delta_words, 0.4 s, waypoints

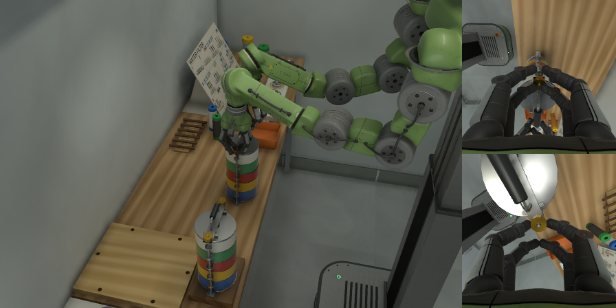R 63 965 1354, 0 100 -1, -77 1 64, 21, tips 17 -19 147, 18 19 146, -18 7 142, -18 -7 143. L 9 952 1193, -1 100 2, -97 -2 25, 6, tips 18 11 147, 18 -11 147, -18 -11 146, -18 11 146. Base. Camera 1224, 0 63 77, 100 1 0

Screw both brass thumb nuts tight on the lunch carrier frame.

R left 9 down 1 away 4 ccw 23 open 11t501494500i500506500m500511502r500489501 L right 1 down 19 near 1 tipnear 1 tipright 1 open 1t500500500i500500500m500482507r500514504 B500500500
